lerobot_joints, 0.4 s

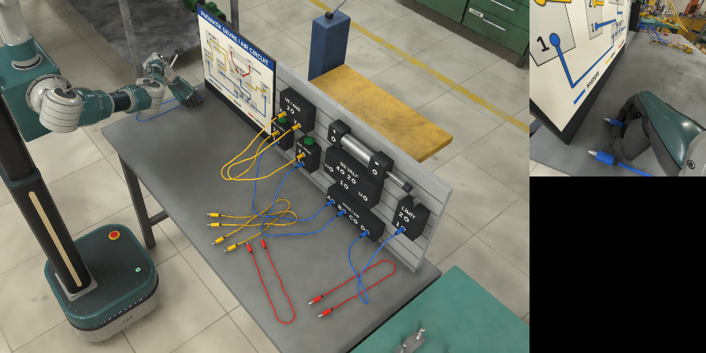R joints 62 -14 -91 45 26 -100 167, 618 90 -3, 52 -3 -85, -4 -100 1, 2, tips 18 34 106, 18 59 108, 7 43 74, -10 41 66, -22 39 60. Torso joints 680. Base. Camera -133 -1315 1277, 41 53 -74, 79 -61 0
{"j1.pos": 61.8, "j2.pos": -13.8, "j3.pos": -91.5, "j4.pos": 45.2, "j5.pos": 25.7, "j6.pos": -100.4, "j7.pos": 167.2, "grip.pos": 2, "thumb_x.pos": 18.0, "thumb_y.pos": 34.0, "thumb_z.pos": 106.3, "index_x.pos": 18.3, "index_y.pos": 58.5, "index_z.pos": 107.7, "middle_x.pos": 6.5, "middle_y.pos": 43.2, "middle_z.pos": 73.8, "ring_x.pos": -9.9, "ring_y.pos": 40.6, "ring_z.pos": 65.9, "little_x.pos": -21.6, "little_y.pos": 38.8, "little_z.pos": 59.6, "t1.pos": 680.2, "forward.pos": 0.0, "left.pos": 0.0, "turn_left.pos": 0.0}

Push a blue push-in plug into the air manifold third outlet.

{"j1.pos": 61.5, "j2.pos": -14.1, "j3.pos": -91.6, "j4.pos": 44.5, "j5.pos": 25.5, "j6.pos": -99.9, "j7.pos": 167.2, "grip.pos": 0, "thumb_x.pos": 17.9, "thumb_y.pos": 41.3, "thumb_z.pos": 102.2, "index_x.pos": 19.3, "index_y.pos": 51.1, "index_z.pos": 103.8, "middle_x.pos": 6.5, "middle_y.pos": 43.2, "middle_z.pos": 70.8, "ring_x.pos": -9.9, "ring_y.pos": 40.6, "ring_z.pos": 62.9, "little_x.pos": -20.6, "little_y.pos": 39.8, "little_z.pos": 57.6, "t1.pos": 680.2, "forward.pos": 0.2, "left.pos": 0.1, "turn_left.pos": 0.0}
